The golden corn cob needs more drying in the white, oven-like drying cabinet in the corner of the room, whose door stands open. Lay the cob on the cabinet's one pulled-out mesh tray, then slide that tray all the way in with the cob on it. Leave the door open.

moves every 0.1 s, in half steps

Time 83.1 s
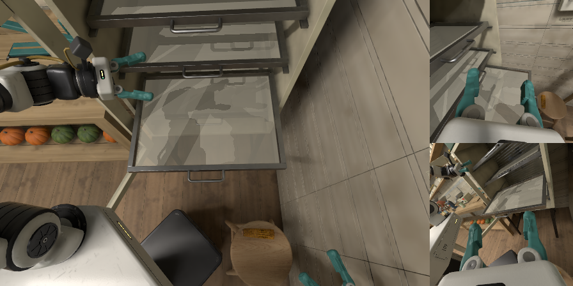C568 R549623236451514586585529544072e523556181 L463588328591529528518533407072e406531248

R497498499 L497498499
L507506488497502502500
L523518473489508505500
L543534453481514508500
L560546438476518511500
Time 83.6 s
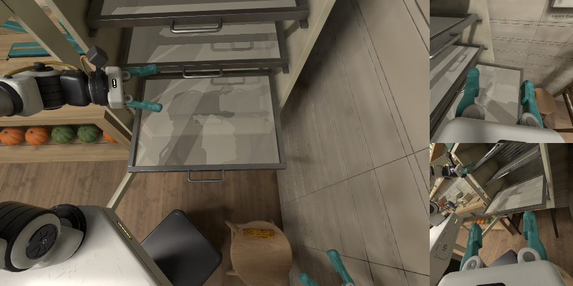C568 R549623236451514586585529544072e523556181 L470593322592535519511525404072e406531249

L569552429473520513500
L569554427471522514500
L568554425471522514500
L568552425470522512500
L568554428471520514500
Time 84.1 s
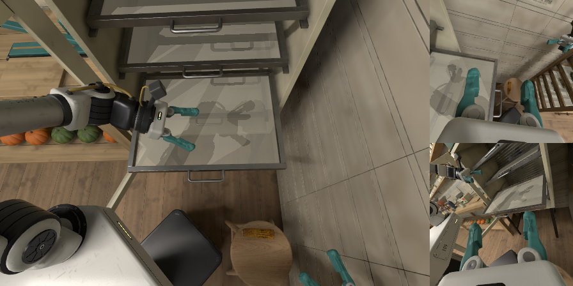C568 R549623236451514586585529544072e523556181 L489608302587548491490499400072e411531256

L566556429475520514500
L564562430478518514500
L562564431480514513500
L559568433485510514500
L557572437490508514500
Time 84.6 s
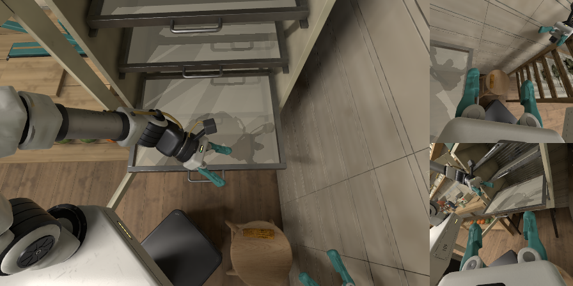C568 R549623236451514586585529544072e523556181 L506625285578555471479480404072e422535270

L553574439493506514500
L552578440495504515500
L550582444500504514500
L546584446503502512500
L544586450506498513500
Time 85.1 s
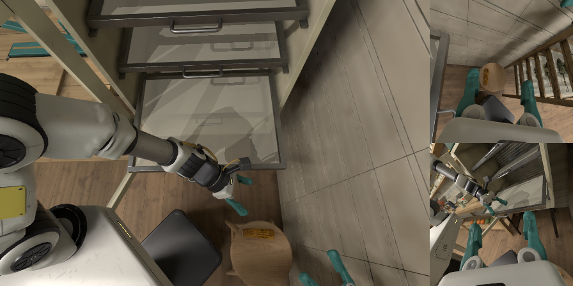C568 R549623236451514586585529544072e523556181 L519646270570564467478475406072e438546279

L542588451509496513500
L542592451513496516500
L539594453514494515500
L537596454517494515500
L535594458519492514500e582560402
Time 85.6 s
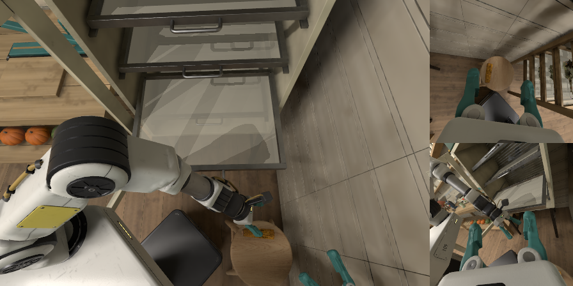C568 R549623236451514586585529544072e523556181 L530671257561576477484483403072e458561274

L537594457519492514500e574564386
L538592456519492511500e560574387
L538592459519494511500e546584406
L536590460518494512500
L532576465515494512500
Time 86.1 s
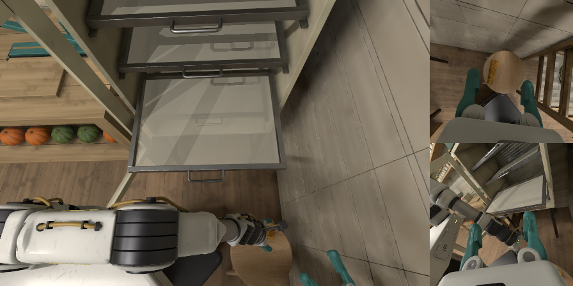C568 R549623236451514586585529544072e523556181 L540695245552585492491496400072e472582250

L523556473512496507500
L512532485509496503500
L504512495
L500500500502500499500
R497498499
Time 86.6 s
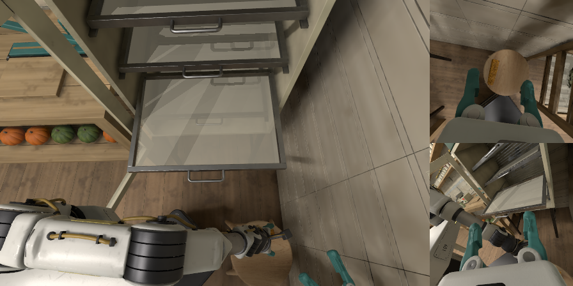C568 R549623236451514586585529544072e523556181 L543701243550587497493501400072e474591244

hold
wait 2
L498496501
hold
L497496499
L497496499
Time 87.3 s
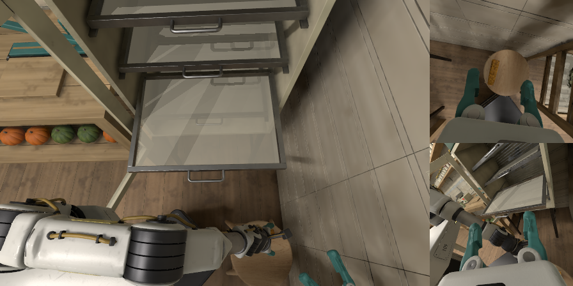C568 R549623236451514586585529544072e523556181 L543701243550587497493501400072e474591244

hold
hold
hold
R497504499e500508500 L497504499e499508503
R497514499e500518500 L497514499e499518503
R496526500e502530499 L497526499e499530503
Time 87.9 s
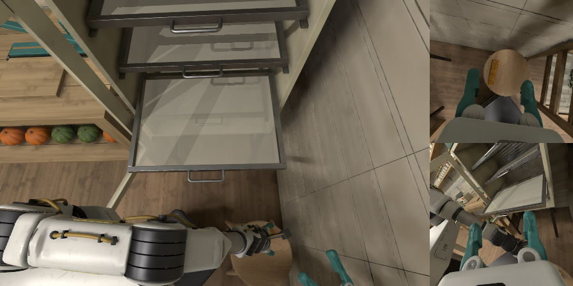C568 R549625236451514586585529544072e523558181 L543703243550587497493501400072e474592244

R496536500e502538499 L498536501e501540502
R497544499e504546500 L498546501e500548500
R497550499e506550501 L497552499e502554499
R498548501e506548501 L497548499e500550500
R497540499e502544499 L497540499e500544500
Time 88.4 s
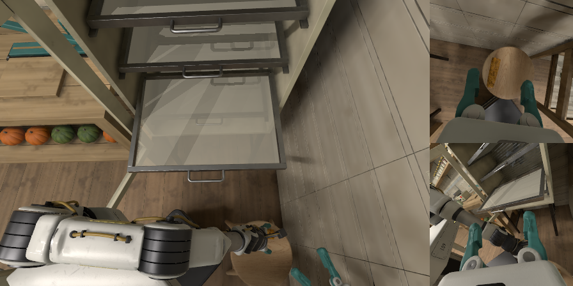C568 R549637236451514586585529544072e524569181 L543715243550587497493501400072e474604244

R497536499e500542500 L498536501e500540500
R496540500e500544500 L497538499e501542502
R496544500e502546499 L497542499e501546502
R497540499e500544500 L498540501e501544502
R497538499e500544500 L498540501e501544502
